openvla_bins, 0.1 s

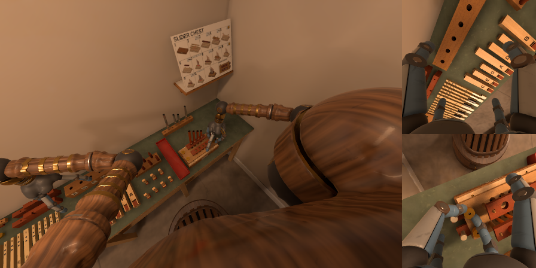R 96 47 1018, -13 74 66, -88 -38 26, 19, tips 0 -19 178, 116 0 177, 2 19 178, -116 0 177. L -704 281 695, 0 56 83, 91 -35 24, 195, tips 0 110 179, 110 0 179, 0 -110 179, -110 0 179. Base. Head -25 56. Camera 1715, 0 -55 -83

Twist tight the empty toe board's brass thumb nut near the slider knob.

128 128 127 128 129 129 5 128 128 128 128 128 128 128 128 128 128 128 128 128 128 128 128 128 128 255 128 128 128 128 128 128 128 128 128 128 128 128 128 128 128 128 128
